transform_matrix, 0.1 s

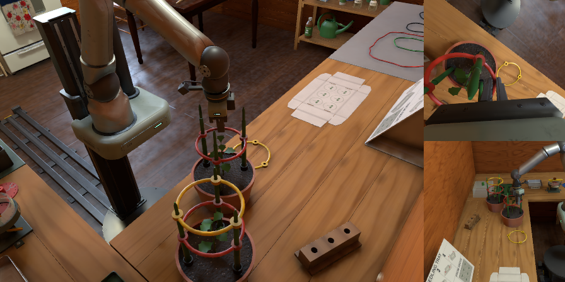R 480 100 224, -6 13 -99, -62 77 14, 8. Base. Camera 974 -441 815, -53 53 -66, 75 66 -7
matrix: -0.781 -0.621 -0.065 0.480 -0.623 0.771 0.130 0.100 -0.030 0.142 -0.989 0.224; gripper: 0.008
base: 0.000 0.000 0.000

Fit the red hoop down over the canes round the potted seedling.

matrix: -0.781 -0.621 -0.063 0.480 -0.623 0.771 0.129 0.100 -0.032 0.140 -0.990 0.211; gripper: 0.000
